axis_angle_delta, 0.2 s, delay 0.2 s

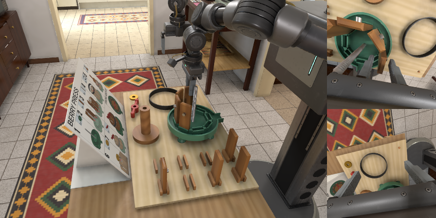R 486 -333 232, 0 0 -100, -100 0 0, 110. L 482 -100 162, 0 0 -100, 0 -100 0, 37. Base. Camera 741 681 672, -15 -79 -60, -98 19 1

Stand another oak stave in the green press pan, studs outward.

right position: 0.0 0.0 0.0
left position: -0.9 0.5 4.8; rotation: -0.01 0.00 -1.00 3.5; gripper: 3.8
base: 0.0 0.0 0.0
